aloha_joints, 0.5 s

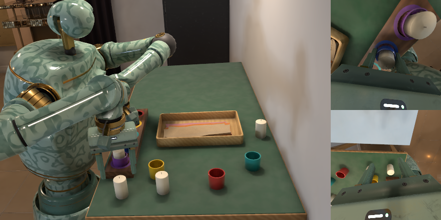R joints 151 77 -116 118 -119 128 -121, 429 -385 967, -1 -1 -100, -91 -42 1, 64. L joints 119 -5 -98 114 126 -92 87, 323 -75 850, 0 0 -100, -83 -55 0, 49. Torso joints 179. Base. Camera 742 -1032 1467, -24 87 -44, 97 23 -8
[2.083, -0.079, -1.710, 1.987, 2.198, -1.602, 1.525, 0.45, 2.627, 1.353, -2.022, 2.052, -2.085, 2.228, -2.108, 0.59, 0.179, 0.000, 0.000, 0.000]

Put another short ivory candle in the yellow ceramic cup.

[2.077, -0.082, -1.716, 1.988, 2.188, -1.598, 1.527, 0.58, 2.628, 1.352, -2.021, 2.052, -2.085, 2.230, -2.109, 0.59, 0.179, 0.000, 0.000, 0.000]
